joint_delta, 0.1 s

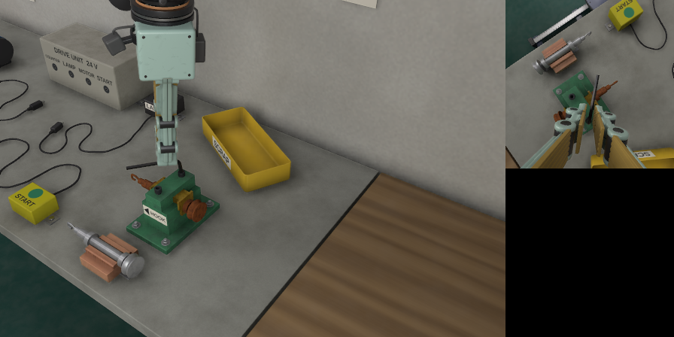R joints -43 44 98 -1 42 -4, 605 536 949, -5 -6 -100, -74 67 0, 14. Torso joints 164. Camera 1135 33 1482, -45 64 -62, 82 58 1

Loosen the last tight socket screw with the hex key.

R496496498501507504486
